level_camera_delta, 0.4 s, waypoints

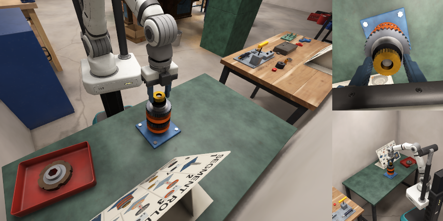R -6 369 433, 0 100 0, 88 0 48, 54. Camera 569, 4 71 70, 100 -5 0

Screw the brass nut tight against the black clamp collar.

R500500500500395501500
